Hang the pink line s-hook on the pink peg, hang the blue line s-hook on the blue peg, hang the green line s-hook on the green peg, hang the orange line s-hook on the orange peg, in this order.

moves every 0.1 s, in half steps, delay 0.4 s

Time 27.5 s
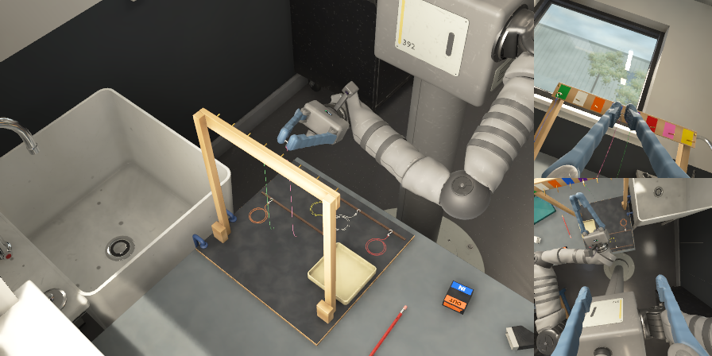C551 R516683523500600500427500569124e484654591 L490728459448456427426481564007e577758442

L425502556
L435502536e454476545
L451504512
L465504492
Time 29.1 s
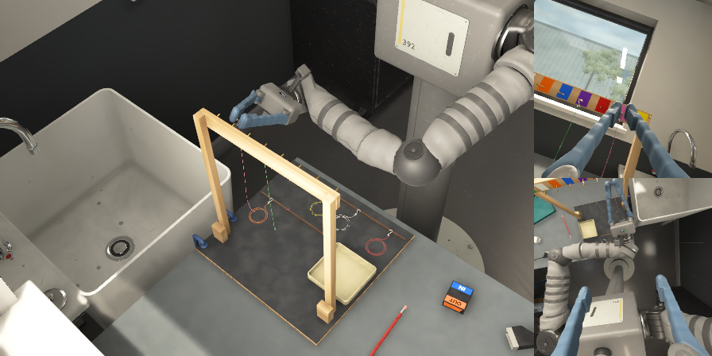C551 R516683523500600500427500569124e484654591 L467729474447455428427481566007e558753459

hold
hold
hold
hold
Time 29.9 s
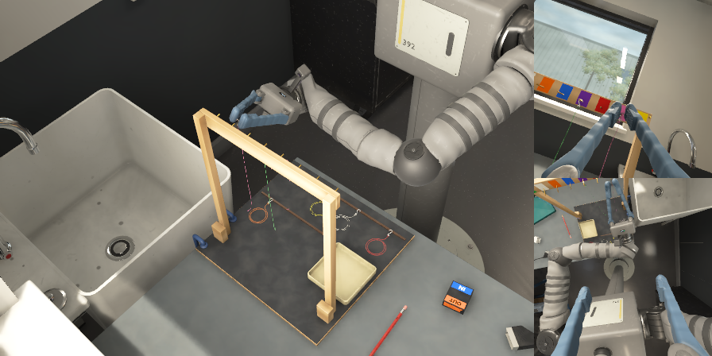C551 R516683523500600500427500569124e484654591 L467729474447455428427481566007e558753459

hold
hold
hold
hold
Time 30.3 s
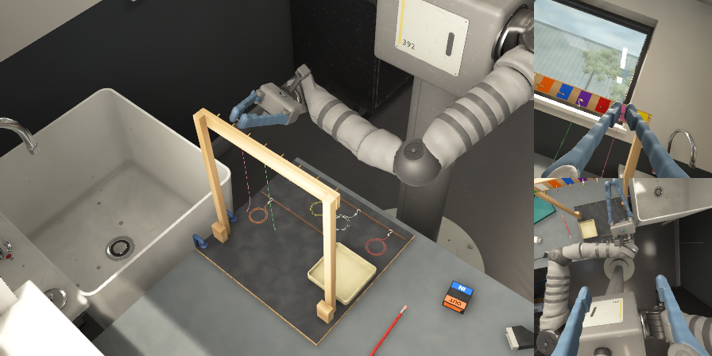C551 R516683523500600500427500569124e484654591 L467729474447455428427481566007e558753459

hold
hold
hold
hold
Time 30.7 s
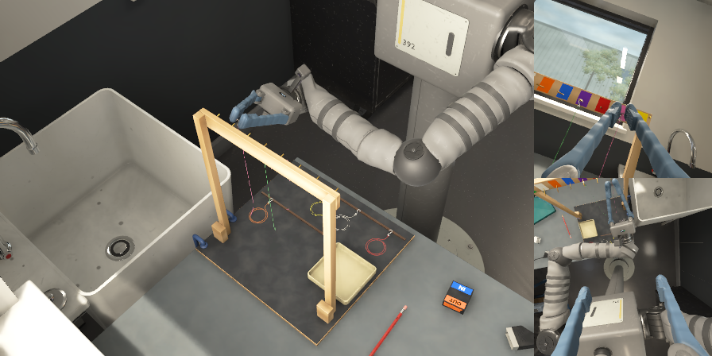C551 R516683523500600500427500569124e484654591 L467729474447455428427481566007e558753459

L496500497
L493502495
L490502490
L490502488
L490502488
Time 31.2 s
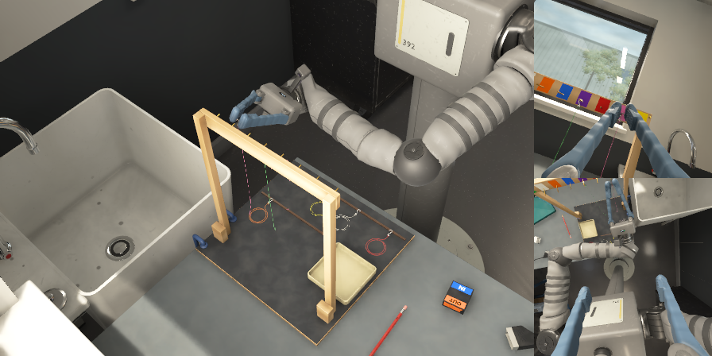C551 R516683523500600500427500569124e484654591 L467729474447455428427481566007e558753459

L490502488
L491502490
L493502493
hold
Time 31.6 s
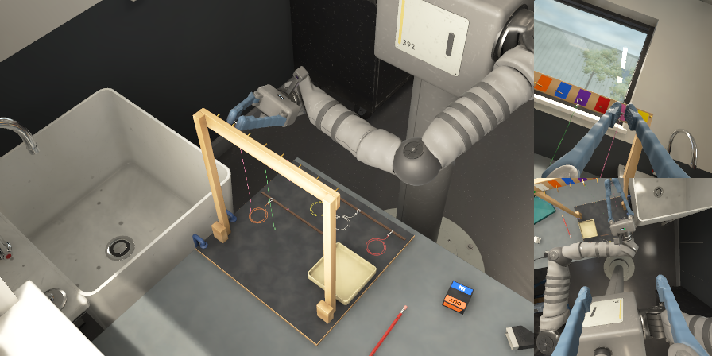C551 R516683523500600500427500569124e484654591 L466729472447455428427481566007e558752459

L498502498
hold
hold
hold
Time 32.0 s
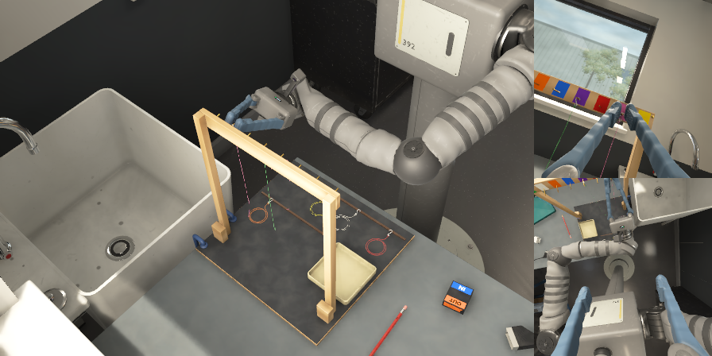C551 R516683523500600500427500569124e484654591 L464730471447455428427481566007e558752459

hold
hold
hold
L500500500500500500508
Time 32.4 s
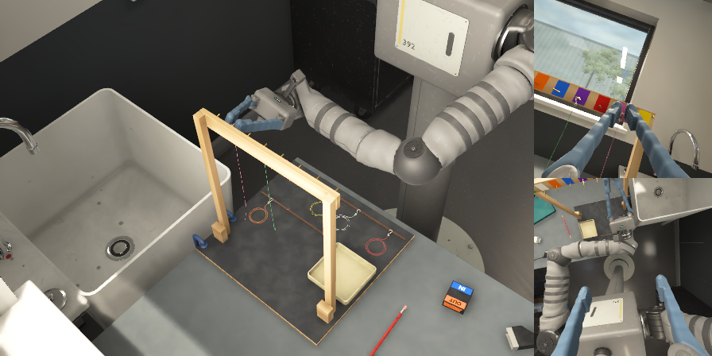C551 R516683523500600500427500569124e484654591 L464730471447455428427481566007e558752459

hold
hold
hold
hold
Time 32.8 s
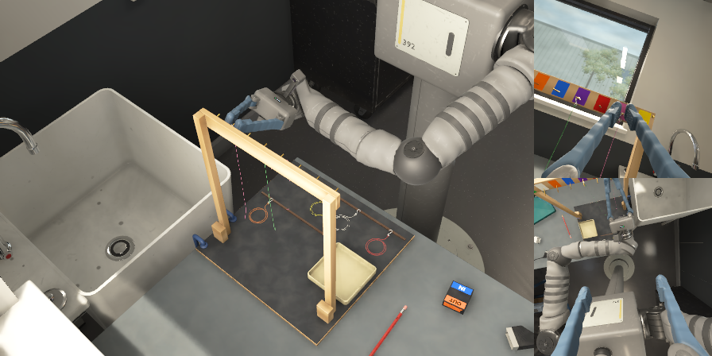C551 R516683523500600500427500569124e484654591 L464730471447455428427481566007e558752459

hold
hold
hold
hold
